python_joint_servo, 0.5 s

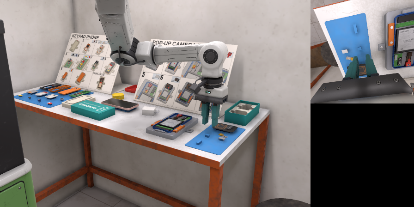R joints -39 51 105 117 -49 -96 -79, 592 -181 50, 1 0 -100, 3 100 0, 23. Torso joints 485. Base. Camera -297 -547 432, 79 52 -32, 55 -84 -1
arm.servo_j([-0.685, 0.888, 1.828, 2.034, -0.850, -1.674, -1.374])
arm.gripper.move(0.023)
torso.move(0.485)
base.move(0.000, 0.000, 0.000)

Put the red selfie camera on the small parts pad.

arm.servo_j([-0.972, 1.026, 1.907, 2.061, -0.937, -1.565, -1.158])
arm.gripper.move(0.020)
